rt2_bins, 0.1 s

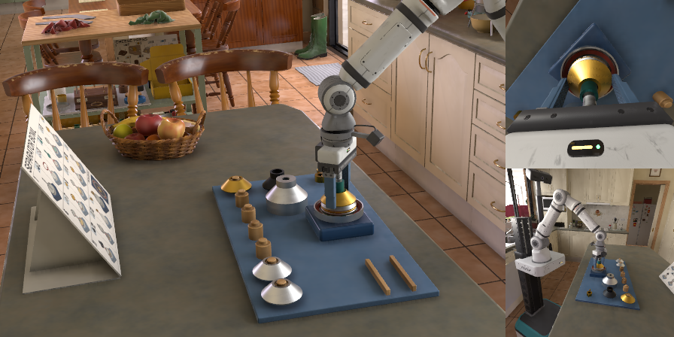R 559 102 987, 0 0 -100, 31 95 0, 74. Base. Camera 490 1556 1646, 16 -91 -38, -99 -15 -5

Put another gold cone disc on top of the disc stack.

0 128 128 127 128 128 128 51 128 128 128
